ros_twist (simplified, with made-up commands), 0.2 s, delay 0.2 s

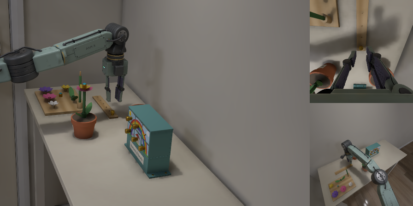R 894 121 87, 0 0 -100, 96 29 0, 28. Base. Camera 734 -1471 746, 18 90 -39, 98 -17 8

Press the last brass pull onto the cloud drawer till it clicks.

twist: {linear: {x: 0.001, y: 0.001, z: -0.051}, angular: {x: 0.00, y: 0.00, z: 0.00}}
gripper: {position: 0.028}
cmd_vel: {linear: {x: 0.000, y: 0.000}, angular: {z: 0.00}}
